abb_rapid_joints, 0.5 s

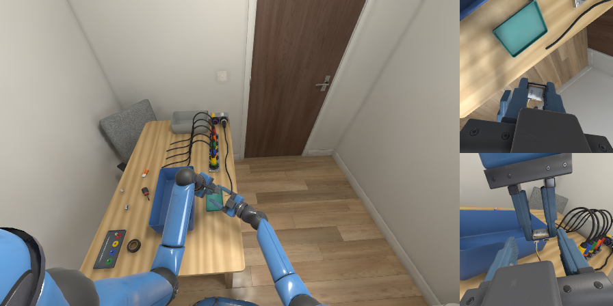R joints -23 6 74 99 -39 -132, 540 128 224, 48 88 -4, 77 -40 49, 61. L joints 0 8 108 15 -91 65, 558 155 234, 41 -26 -87, 77 -41 48, 27. Torso joints 815. Base. Camera 111 10 943, 70 9 -71, 13 -99 0
T_ROB_R: MoveAbsJ [-22.8,6.2,74.1,98.6,-39.0,-132.0], vmax, fine, tool0;
T_ROB_R: g_MoveTo 61.5;
T_ROB_L: MoveAbsJ [-0.3,7.6,108.2,15.0,-90.7,65.5], vmax, fine, tool0;
T_ROB_L: g_MoveTo 26.7;
Set_torso [815.4];
Set_base [0.0,0.0,0.0];

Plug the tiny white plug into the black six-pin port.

T_ROB_R: MoveAbsJ [-20.5,1.9,80.8,95.2,-40.9,-128.0], vmax, fine, tool0;
T_ROB_L: MoveAbsJ [-0.3,8.1,107.7,14.9,-91.2,64.8], vmax, fine, tool0;
T_ROB_L: g_MoveTo 0.0;
